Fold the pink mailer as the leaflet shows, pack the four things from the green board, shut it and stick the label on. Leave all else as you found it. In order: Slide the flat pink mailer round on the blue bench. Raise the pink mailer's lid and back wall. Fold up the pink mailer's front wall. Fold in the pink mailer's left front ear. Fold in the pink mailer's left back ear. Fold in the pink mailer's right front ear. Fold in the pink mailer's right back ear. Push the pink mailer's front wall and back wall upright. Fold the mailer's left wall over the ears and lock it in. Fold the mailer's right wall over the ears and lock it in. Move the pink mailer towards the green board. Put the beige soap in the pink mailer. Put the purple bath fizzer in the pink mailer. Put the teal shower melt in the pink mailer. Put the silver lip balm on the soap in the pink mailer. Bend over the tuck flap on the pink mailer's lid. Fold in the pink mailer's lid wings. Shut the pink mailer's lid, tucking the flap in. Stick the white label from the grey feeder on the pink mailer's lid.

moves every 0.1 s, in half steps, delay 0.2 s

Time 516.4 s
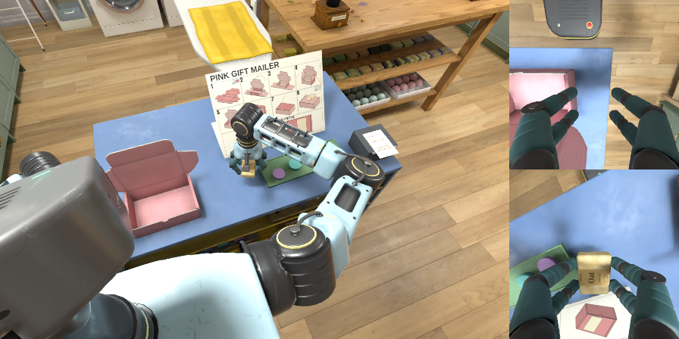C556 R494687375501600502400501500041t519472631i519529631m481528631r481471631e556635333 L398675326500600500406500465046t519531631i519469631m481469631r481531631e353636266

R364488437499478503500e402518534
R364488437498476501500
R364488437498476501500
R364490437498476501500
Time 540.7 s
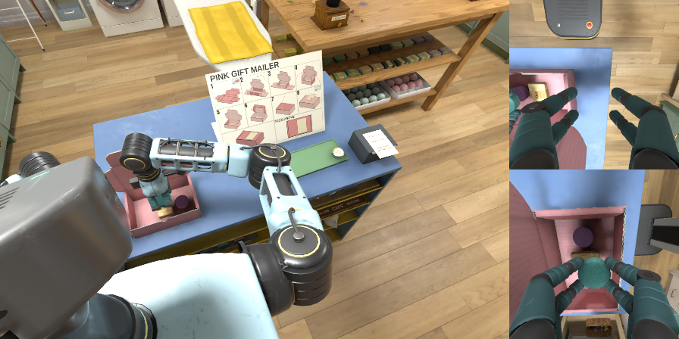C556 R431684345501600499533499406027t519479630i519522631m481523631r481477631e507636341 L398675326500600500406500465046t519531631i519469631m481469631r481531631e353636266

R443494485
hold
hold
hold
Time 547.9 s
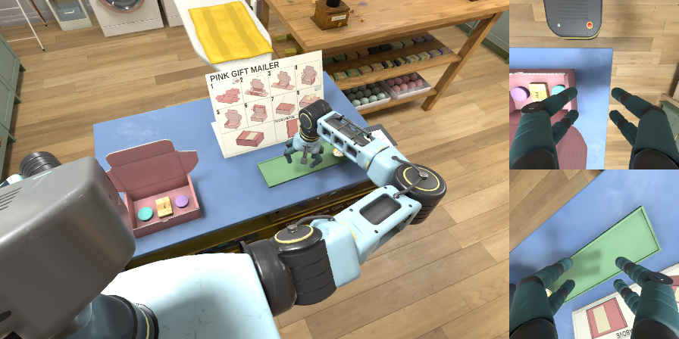C556 R546688388501599510404498528057t518463631i519537631m481537631r481463631e579619315 L398675326500600500406500465046t519531631i519469631m481469631r481531631e353636266

R634502561503570501500
R634502561503570501500e466526538
R627502559504566501500
R592500542503548501500
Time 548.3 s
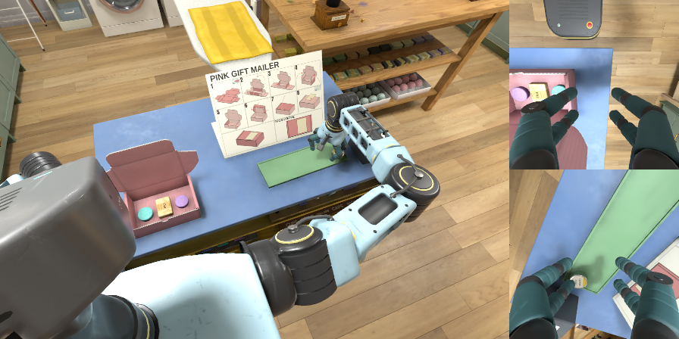C556 R567688399503599511421496561057t518463631i519537631m481537631r481463631e577621317 L398675326500600500406500465046t519531631i519469631m481469631r481531631e353636266

R551500521502528499500
L499500496
hold
hold
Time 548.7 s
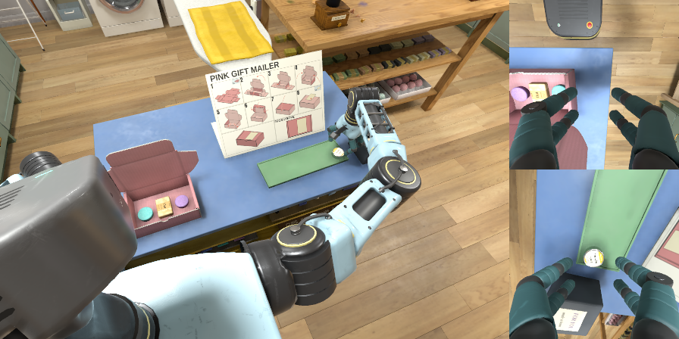C556 R582688405505599511439494579057t518463631i519537631m481537631r481463631e572624323 L398675327500600500406500465046t519531631i519469631m481469631r481531631e353636266

R497498499
hold
R497502499t500505500i500495500m500495500r500505500
R499520503500502500500
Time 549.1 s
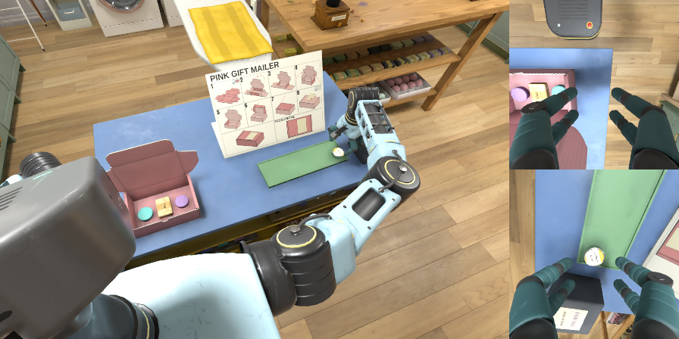C556 R582688405505599511439495579057t518463631i519537631m481537631r481463631e572624323 L398675326500600500406500465046t519531631i519469631m481469631r481531631e353636266

R502540506500506500500t500505500i500495500m500495500r500505500
R502554508t500505500i500495500m500495500r500505500
R502558506502506499500t500505500i500495500m500495500r500505500
R501554502i500495500m500495500r500505500
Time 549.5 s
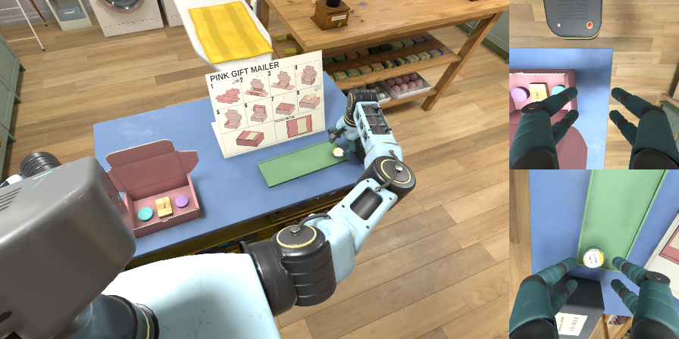C556 R582693406505599510441495580047t518469631i519532631m481532631r481468631e569626325 L398675326500600500406500465046t519531631i519469631m481469631r481531631e353636266

R499546498502502499500t500504500i500495500m500495500r500505500
R499532496t500504500i500495500m500495500r500505500
Rt500504500i500495500m500494500r500505500
R497508499t500504500i500495500m500494500r500505500
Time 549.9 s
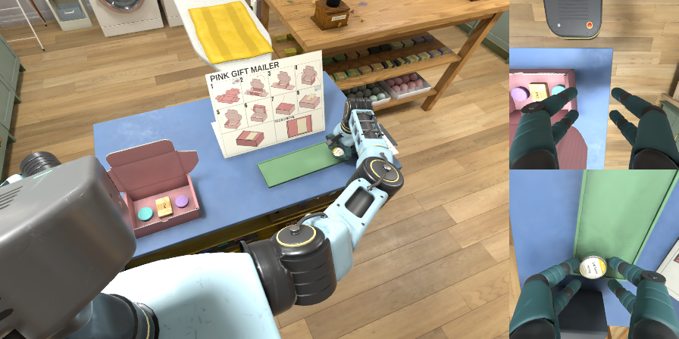C556 R582701407505599511442494581036t518474631i519526631m481527631r481473631e567630327 L398675326500600500406500465046t519531631i519469631m481469631r481531631e353636266

R497504499t500504500i500495500m500494500r500505500
Rt500499500i500499500m500494500r500505500
R499502498i500501500m500494500r500505500
Rm500494500r500505500
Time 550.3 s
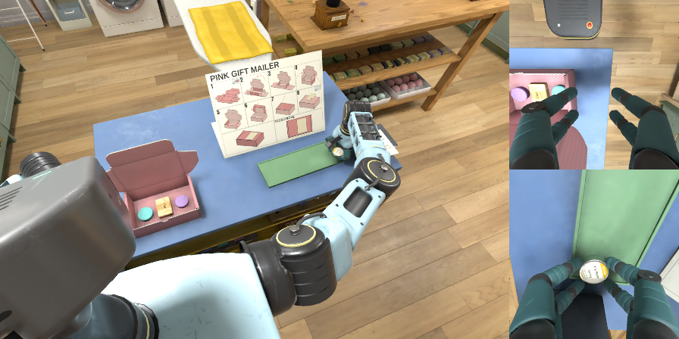C556 R582702407505599511442494581030t518477631i519523631m481521631r481478631e566630327 L398675326500600500406500465046t519531631i519469631m481469631r481531631e353636266

Rt500501500i500498499m500498499r500502499
Rt500505499i500492498m500493497r500507497
Rt500508498i500487496m500488495r500512495
R499494496t500508498i500487497m500487495r500513496
R499472496t500506499i500491498m500490497r500509497
R496446495
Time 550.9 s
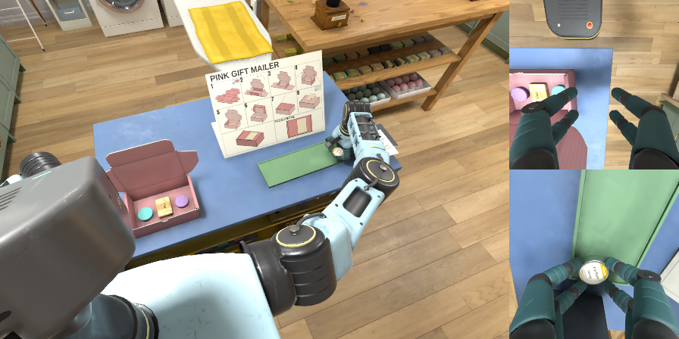C556 R582703407506599511442494581028t518477630i519521630m481517631r481482630e566630327 L398675326500600500406500465046t519531631i519469631m481469631r481531631e353636266

R475430487500494500500m500491497
R448430477500488500500
R412448464498478501500i500490497m500490496r500510497
R385466451496470499500t500507498i500488496m500489496r500511496
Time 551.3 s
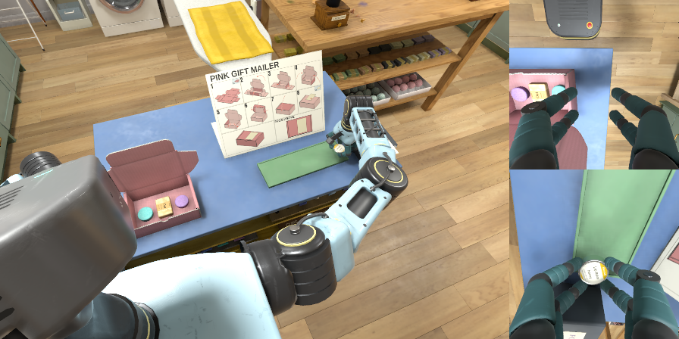C556 R581696407506599511441494581028t518478631i519522631m481516631r481482630e568628326 L398675326500600500406500465046t519531631i519469631m481469631r481531631e353636266

R366480443496466499500t500508498i500486496m500487496r500513496
R358488439496464499500t500508497i500486495m500487495
R355492436494464502500
R353492437494462502500r500513495
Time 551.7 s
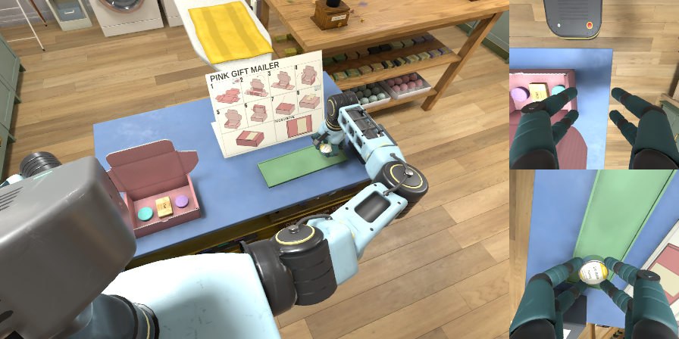C556 R564690400505599511430496571027t519478631i519521631m481516631r481482630e575624320 L398675326500600500406500465046t519531631i519469631m481469631r481531631e353636266

R354492439494462502500e492504509
R352490439494462502500
R352490441496464501500
R354490439496464499500
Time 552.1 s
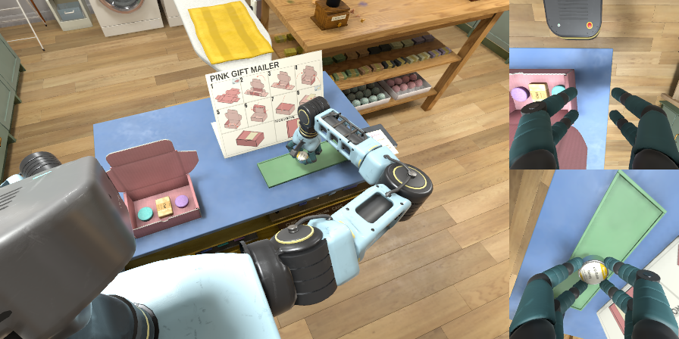C556 R542689391503599510417497556027t519478630i519521630m481516631r481483631e576623318 L398675326500600500406500465046t519531631i519469631m481469631r481531631e353636266

R354490440496464499500
R354490440496464499500
R354490440496462501500
R354490440496464501500t500507498i500488496m500489496r500511496
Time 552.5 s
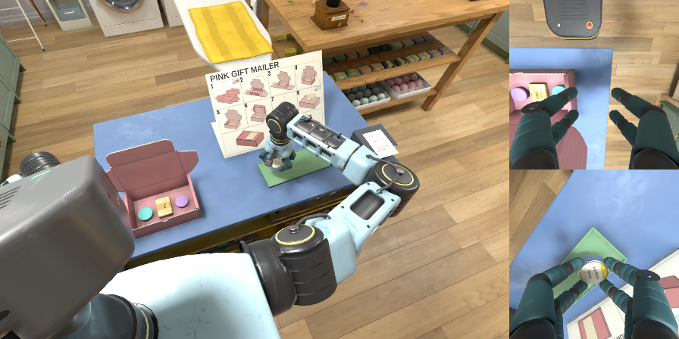C556 R520688382502600508408499540027t519478630i519521630m481516631r481483630e572626322 L398675326500600500406500465046t519531631i519469631m481469631r481531631e353636266

R356490440496464501500t500505499i500491497m500492497r500508497
R357490442496464499500e418536550
R357490442496464499500
R357488442496464499500
